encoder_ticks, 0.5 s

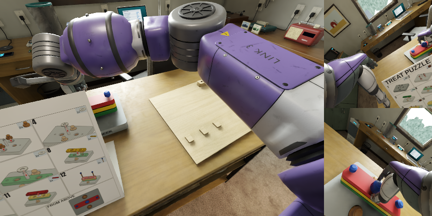R joints 128 9 -101 78 63 -69 75, 628 56 118, 0 0 -100, 100 4 0, 27, tips 16 18 124, 15 76 125, 6 43 73, -10 40 65. L joints 142 82 -69 105 89 -95 23, 453 398 347, 0 0 -100, -100 0 0, 96, tips 15 12 123, 21 -106 124, 4 -106 125, -13 -107 122. Torso joints 359. Base. Head -27 45. Camera 178 -37 440, 62 -32 -71, -46 -89 0
3505,2154,895,2939,2760,1268,2900,27,16,18,124,15,76,125,6,43,73,-10,40,65,3659,2976,1266,3241,3059,966,2308,96,15,12,123,21,-106,124,4,-106,125,-13,-107,122,359,0,0,2048,1737,2565

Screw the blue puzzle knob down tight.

3484,2219,925,2940,2859,1422,2553,26,16,17,124,15,76,126,6,43,74,-10,40,66,3659,2975,1266,3240,3059,965,2308,96,15,12,123,21,-106,124,4,-106,125,-13,-107,122,358,0,0,2048,1737,2565
